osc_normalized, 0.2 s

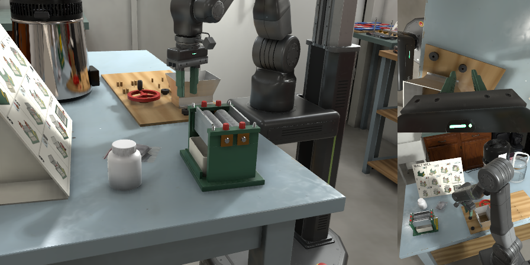R 405 117 910, 0 0 -100, 92 40 0, 37. Base. Camera 823 1241 1256, -35 -86 -36, -93 37 3

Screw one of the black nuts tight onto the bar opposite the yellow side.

[-0.002, -0.034, -0.093, 0.002, 0.002, 0.131, 0.33, 0.000, 0.000, 0.000]
